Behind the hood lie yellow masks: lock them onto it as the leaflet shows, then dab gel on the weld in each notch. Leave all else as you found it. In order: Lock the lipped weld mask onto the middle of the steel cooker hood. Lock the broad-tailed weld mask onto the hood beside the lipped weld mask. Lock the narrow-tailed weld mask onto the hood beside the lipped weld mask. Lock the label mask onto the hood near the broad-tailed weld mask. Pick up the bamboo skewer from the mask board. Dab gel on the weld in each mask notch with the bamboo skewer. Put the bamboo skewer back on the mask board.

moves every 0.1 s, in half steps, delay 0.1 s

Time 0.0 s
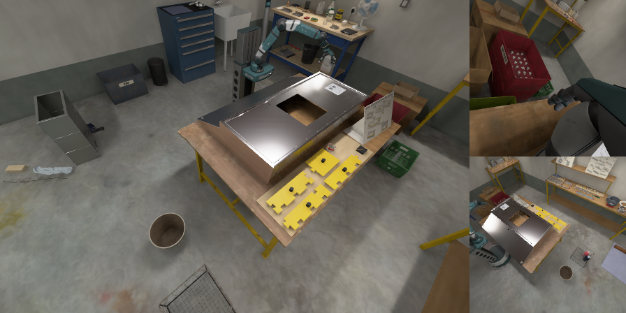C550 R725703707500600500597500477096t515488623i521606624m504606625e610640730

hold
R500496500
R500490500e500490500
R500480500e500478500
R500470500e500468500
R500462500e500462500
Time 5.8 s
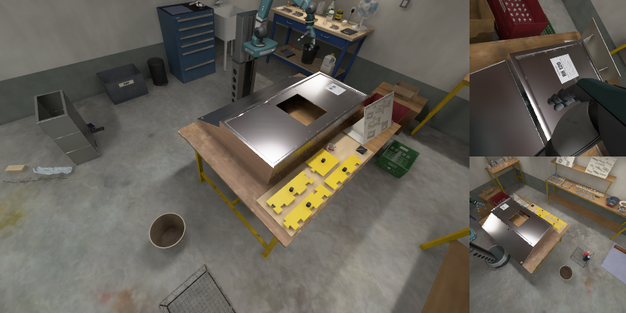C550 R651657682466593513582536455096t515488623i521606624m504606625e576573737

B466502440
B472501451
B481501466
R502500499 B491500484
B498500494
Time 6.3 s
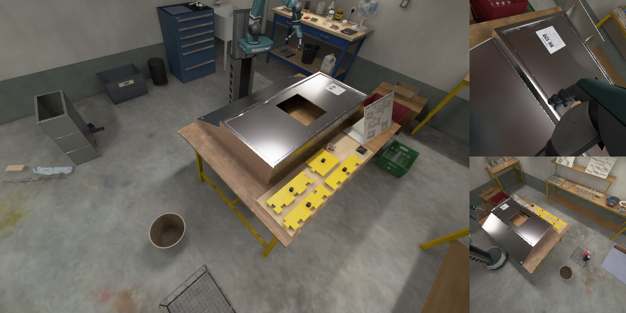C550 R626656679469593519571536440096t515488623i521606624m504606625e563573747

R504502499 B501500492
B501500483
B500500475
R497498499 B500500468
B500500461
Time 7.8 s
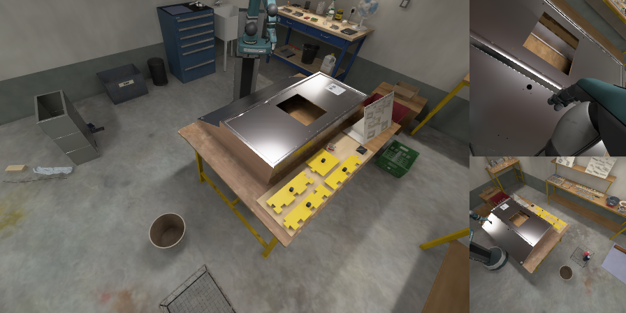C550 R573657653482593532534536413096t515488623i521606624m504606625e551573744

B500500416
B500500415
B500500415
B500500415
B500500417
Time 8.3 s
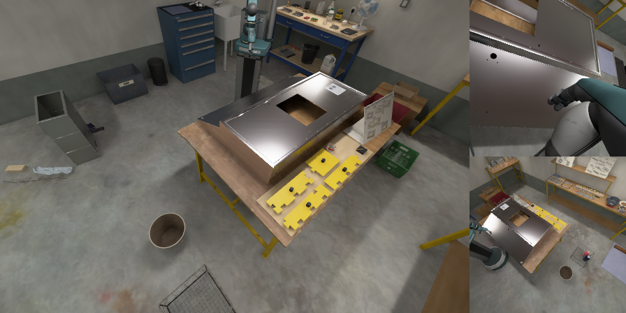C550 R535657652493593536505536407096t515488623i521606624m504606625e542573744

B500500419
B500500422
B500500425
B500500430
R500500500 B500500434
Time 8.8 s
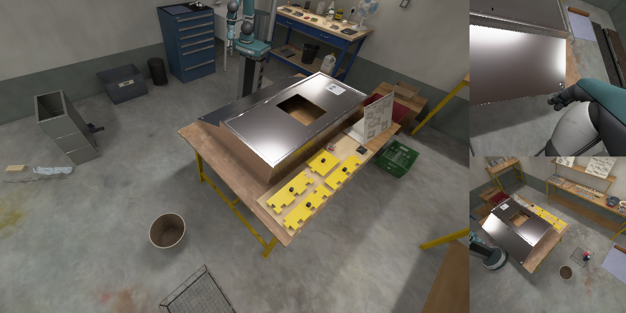C550 R501657661504593536477536410096t515488623i521606624m504606625e535573748

B500500439
B500500444
B500500451
B500500457
B500500464
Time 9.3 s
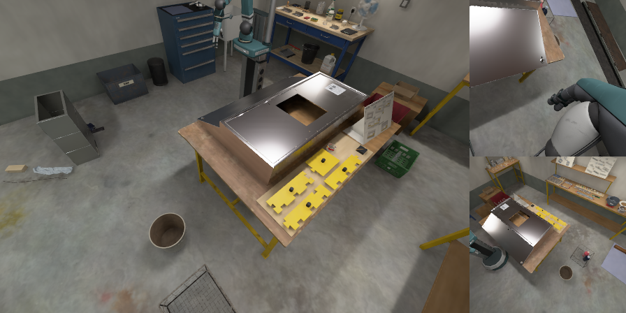C550 R478657674512593535458536417096t515488623i521606624m504606625e530573751

R502500499 B500500471
B500500478
B500500485
hold
B501500499
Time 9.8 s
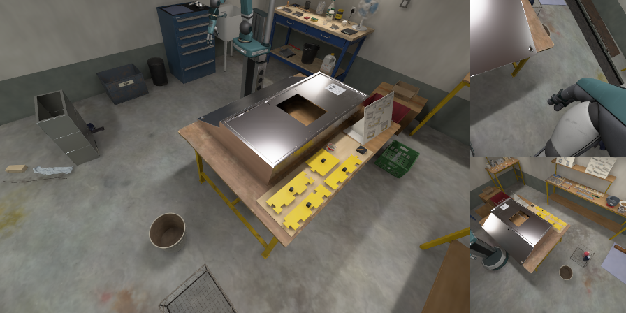C550 R469657682515593533450536421096t515488623i521606624m504606625e528573753

B505500500
B511500500
B517500500
B522500501
R499500498 B527500501
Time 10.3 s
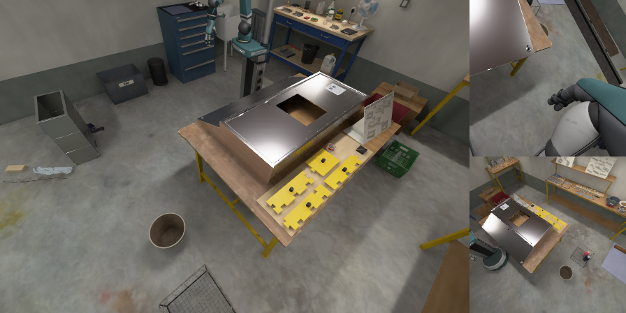C550 R465657680515593533450536422096t515488623i521606624m504606625e525573751

B532500500
B537500500
B542500500
B546500500
R500500500 B550500500
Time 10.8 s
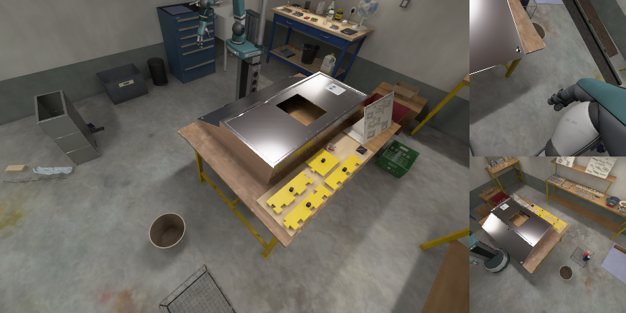C550 R450657669515593533450536421096t515488623i521606624m504606625e510573741

B554500500
B557500500
B561500500
B564500500
B568500500
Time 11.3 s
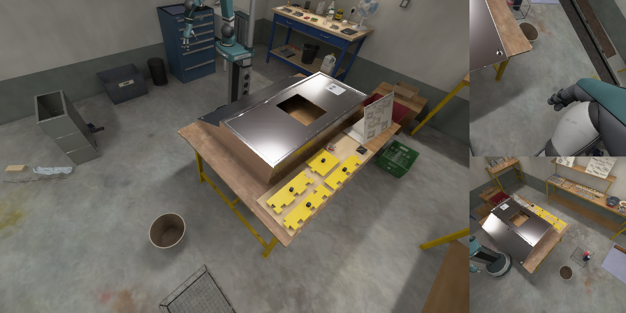C550 R426657653515593533450536422096t515488623i521606624m504606625e485573725

B569500500
B571500500
B573500500
B574500501
B575500501
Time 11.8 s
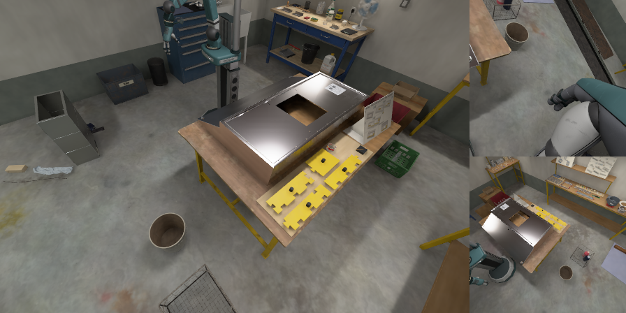C550 R394657633515593533450536421096t515488623i521606624m504606625e453573705

B575500500
B575500500
B575500500
B575500500
B573500500
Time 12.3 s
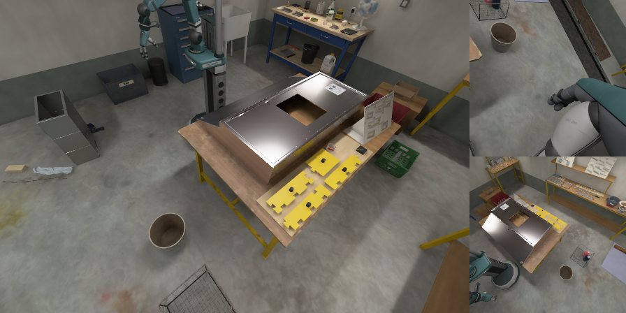C550 R360657611515593533450536421096t515488623i521606624m504606625e419573682

B572500500
B570500500
B568500500
B565500500
B562500500
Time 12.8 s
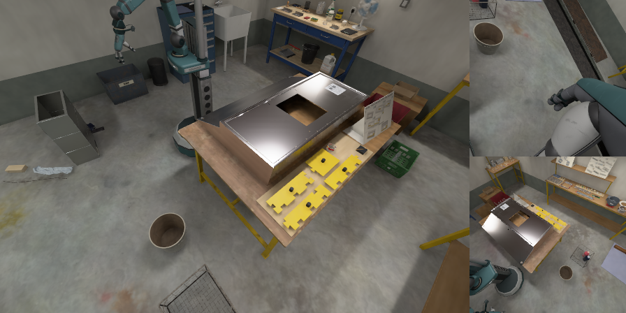C550 R328657590515593533450536421096t515488623i521606624m504606625e387573662

B559500500
B556500501
B552500501
B548500500
B543500500
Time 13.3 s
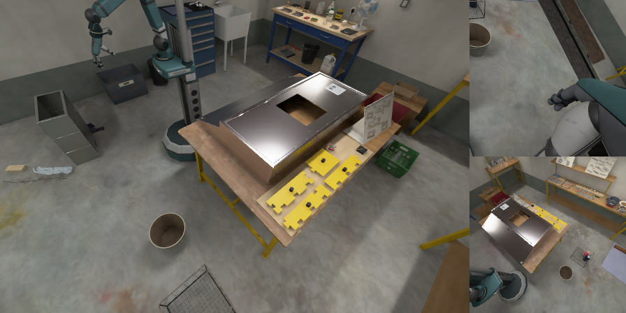C550 R302657573515593533450536421096t515488623i521606624m504606625e361573644

B539500500
B534500500
B529500500
B524500500
B519500500
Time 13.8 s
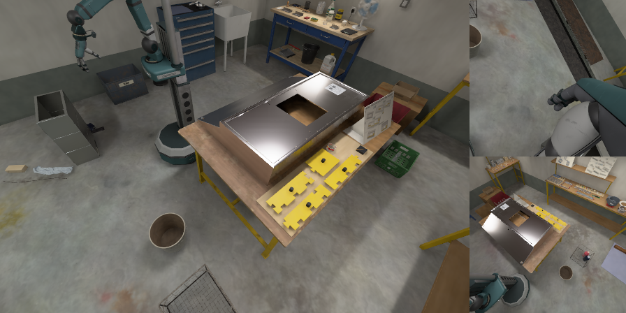C550 R285657562515593533450536421096t515488623i521606624m504606625e344573634

B514500500
B508500500
hold
B502500501
B505500503
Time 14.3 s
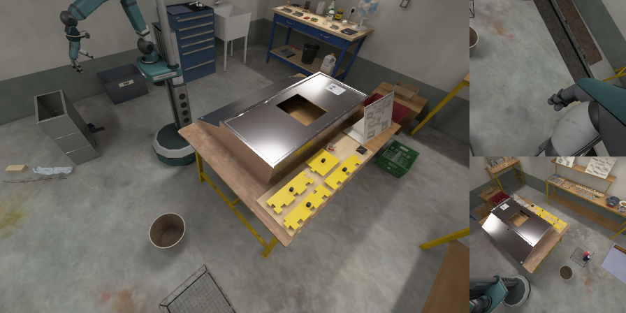C550 R279657558515593533450536421096t515488623i521606624m504606625e339573630

B508500505
B512500506
B516500508
B519500510
B522500512
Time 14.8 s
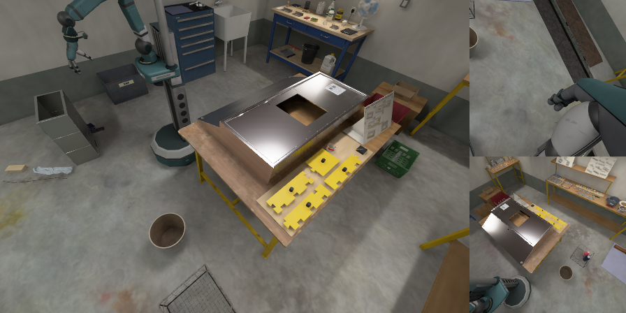C550 R277657554514593533451536420096t515488623i521606624m504606625e335573627

B525500514
B529501516
B532501518
B535501517
B538501518
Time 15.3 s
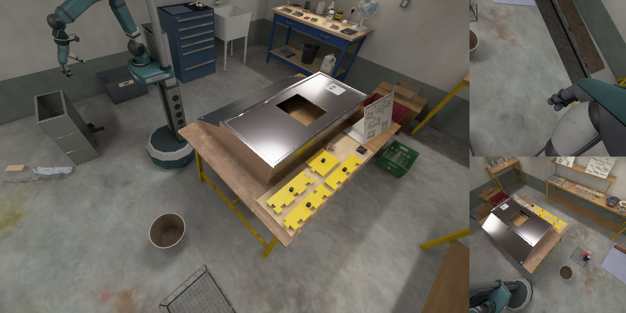C550 R271657542513593534456536418096t515488623i521606624m504606625e324573617

B541501521
B544501523
B547501524
B550501525
B552501527
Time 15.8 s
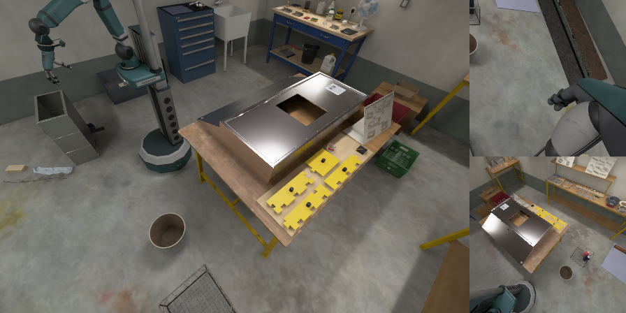C550 R261657522510593535463536415096t515488623i521606624m504606625e309573602

B555502529
R502500499 B557502530
B559502530
B561502531
B563502532
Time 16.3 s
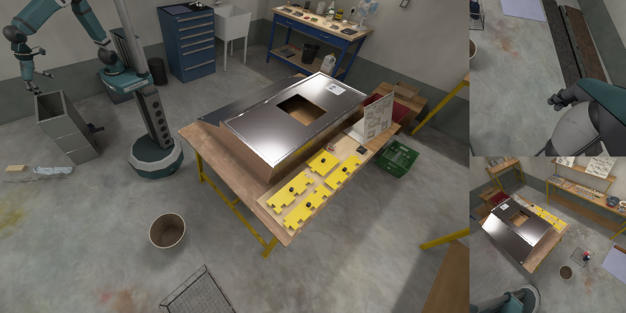C550 R251657494506593536472536411096t515488623i521606624m504606625e290573579

B565502533
B567502535
B569503536
B571503537
B572503536
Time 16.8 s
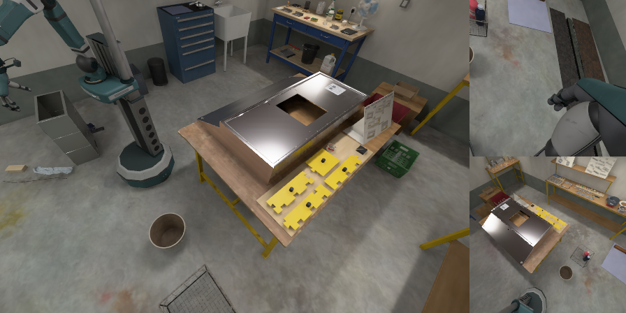C550 R244657460501593536484536408096t515488623i521606624m504606625e271573549

B573503537
B575503538
B576503538
B576503539
B575503539
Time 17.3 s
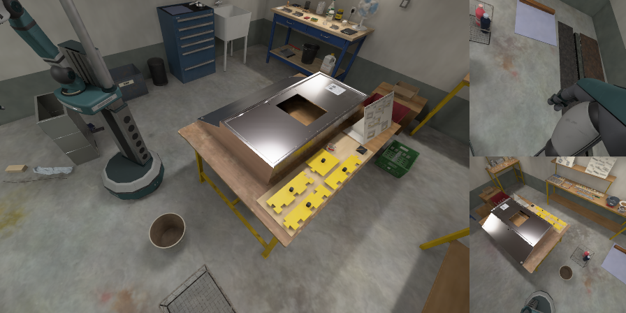C550 R241657421496593536498536407096t515488623i521606624m504606625e254573513

B577503539
B578503539
B577503540
B577503540
B577503540
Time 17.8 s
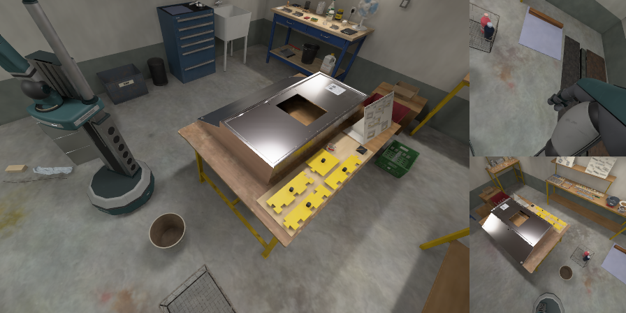C550 R243657380491593535512536408096t515488623i521606624m504606625e243573474

B576503539
B576503539
B576503539
B576503539
B574503538
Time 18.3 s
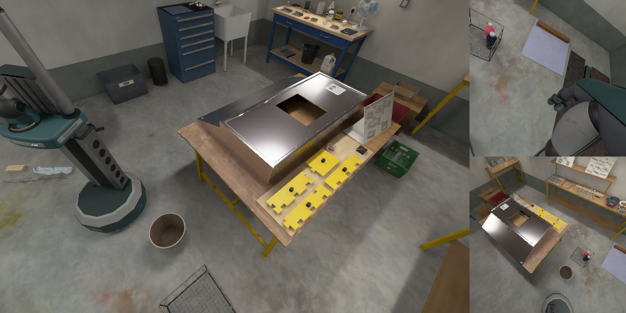C550 R252657341485593533525536410096t515488623i521606624m504606625e238573433

B573503537
B572503537
B571503536
B569503534
B568502533
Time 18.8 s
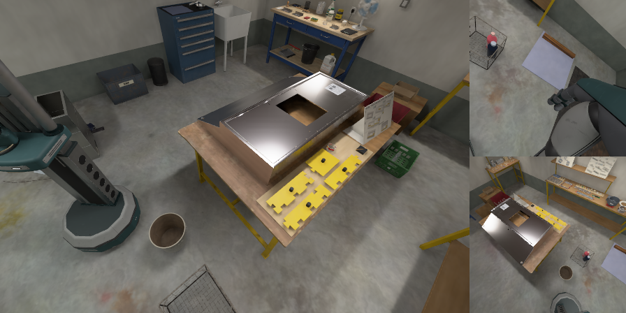C550 R266657305481593531538536415096t515488623i521606624m504606625e238573394

B565502531
B564502532
B562502531
B560502529
B557502528
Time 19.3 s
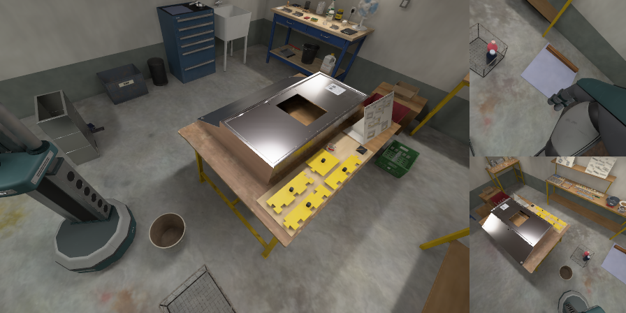C550 R283657275477593528549536421096t515488623i521606624m504606625e244573359

B555501527
B553501525
B550501525
R500500500 B547501524
B545501522
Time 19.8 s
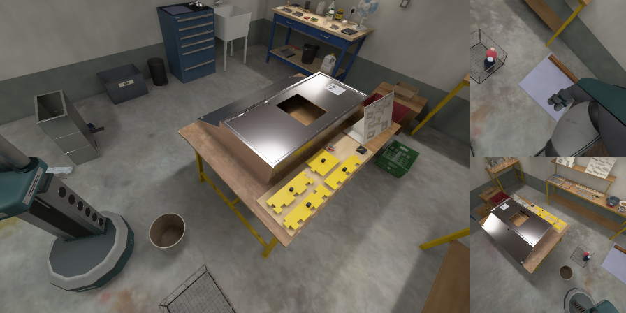C550 R300657251474593526557536426096t515488623i521606624m504606625e252573331

B542501520
B539501519
B535501517
B533501516
B530500514
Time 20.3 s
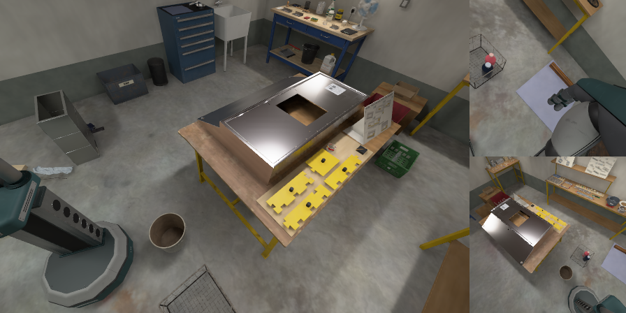C550 R314657235472593523563536431096t515488623i521606624m504606625e260573310

B527500512
B523500511
R498498501 B519500510
B516500509
B513500508
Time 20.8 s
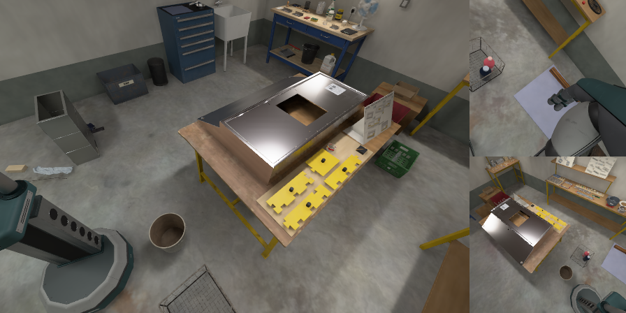C550 R323657225471593522566536434096t515488623i521606624m504606625e266573298

B510500506
B506500504
hold
R499500503
hold
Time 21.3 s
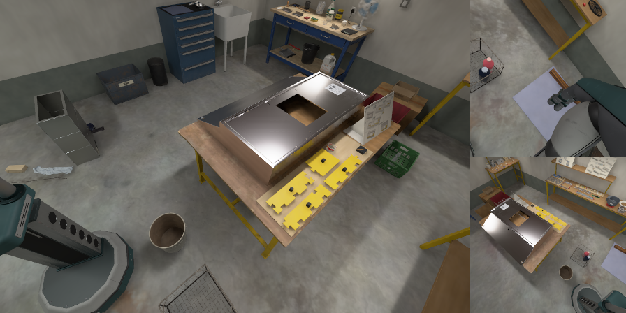C550 R326657221470593522567536435096t515488623i521606624m504606625e268573294

hold
hold
hold
hold
B503500499
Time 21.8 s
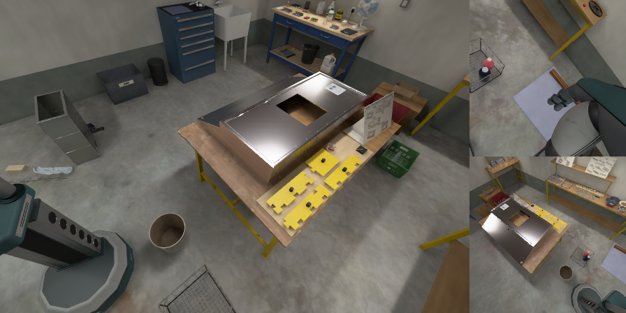C550 R326657222470593521567536435096t515488623i521606624m504606625e268573294

B509500498
B516500497
B523500495
B530500493
B537500491
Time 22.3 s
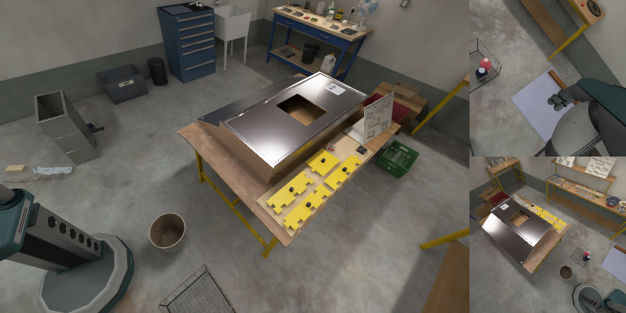C550 R329657214471593521567536435096t515488623i521606624m504606625e270573288

B543499490
B549499490
B554499492
B559499492
B564499490
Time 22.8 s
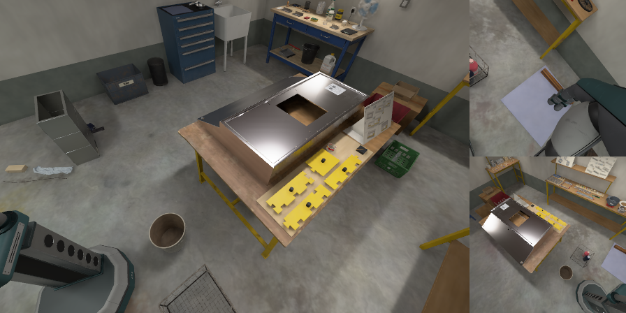C550 R334657188471593522565536433096t515488623i521606624m504606625e277573265

B567499490
B569499489
B571499489
B572499489
B573499489
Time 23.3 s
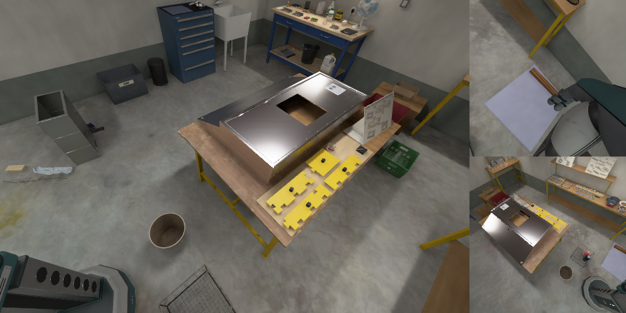C550 R341657150472593524562536430096t515488623i521606624m504606625e288573231

B574499489
B571499489
B569499489
B568499490
B565499490
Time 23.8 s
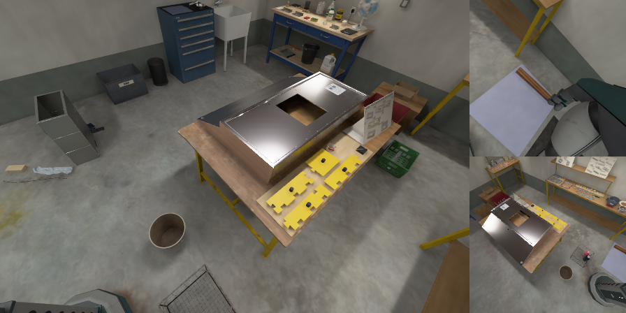C550 R347657111473593525559536427096t515488623i521606624m504606625e298573193

B561499491
B556500492
B551500493
B545500492
B539500493
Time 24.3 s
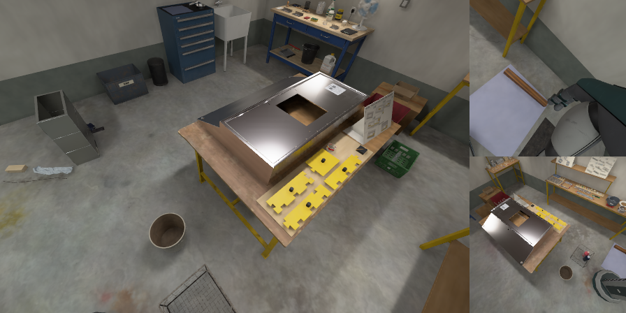C550 R351657079474593526556536426096t515488623i521606624m504606625e304573162

B532500494
B526500495
B520500496
B515500497
hold
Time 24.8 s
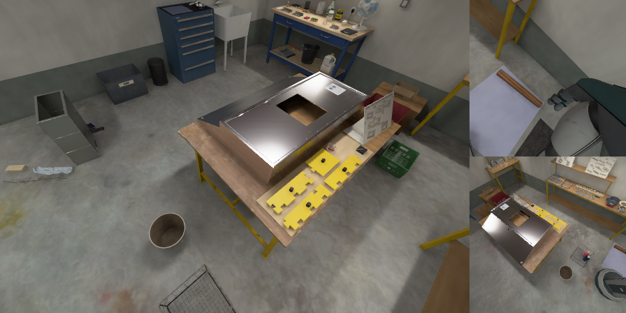C550 R348653069476594525555534424096t515488623i521606624m504606625e309573144

B504500504
B505500511
B508500519
B512500525
B516500532
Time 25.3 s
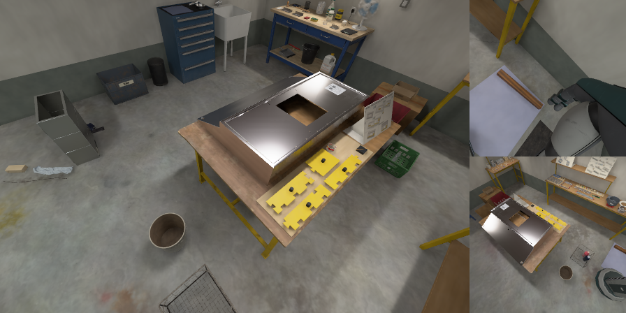C550 R357657063473593525557536426096t515488623i521606624m504606625e314575133

R496496495 B520501539
B524501545
R494500485 B528501550
B531501555
B534502562
